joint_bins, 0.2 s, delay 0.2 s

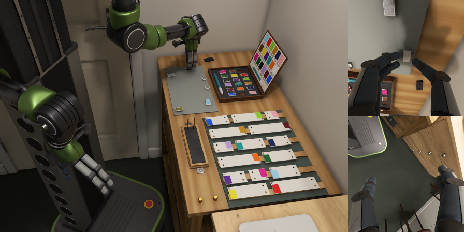R joints 7 -49 141 -1 -111 -2, 179 -233 1024, 36 -4 -93, 93 -9 36, 126, tips 0 -75 146, 12 74 147, -12 74 147. L joints 65 -8 88 -38 -63 -107, 176 566 863, 1 0 -100, -57 82 0, 24, tips 0 21 146, 12 -20 146, -12 -20 147. Torso joints 818. Base. Camera 536 -556 1708, -25 65 -71, 93 38 2

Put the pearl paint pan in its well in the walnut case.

128 128 128 128 128 128 255 128 128 128 128 128 128 128 128 128 128 129 126 127 129 130 49 128 128 128 128 128 128 128 128 128 128 128 128 128
